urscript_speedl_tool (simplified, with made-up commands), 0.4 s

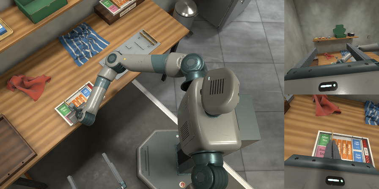R -327 1440 536, -50 71 49, 69 0 72, 3. L -121 908 112, -55 7 83, 83 -12 55, 128. Base. Camera 1496, 7 91 40, 100 -8 0

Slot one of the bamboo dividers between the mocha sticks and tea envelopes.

right: speedl(in_tool([-0.012, 0.002, 0.015, 0.00, 0.07, 0.00]), a=5)
right: rq_move(255)
left: speedl(in_tool([0.000, 0.000, 0.000, 0.00, 0.00, 0.00]), a=5)
left: rq_move(0)
set_base([0.000, 0.000, 0.000])
